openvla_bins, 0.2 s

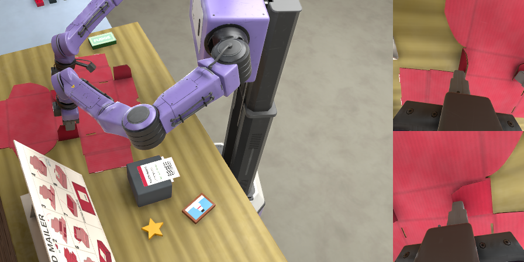R -470 -125 1646, -19 76 63, -30 -65 70, 0. L -410 -16 1495, -18 58 80, -28 -81 52, 0. Base. Camera 2044, 7 -62 -78

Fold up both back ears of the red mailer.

128 128 128 128 128 128 0 121 120 153 133 121 133 0 128 128 128
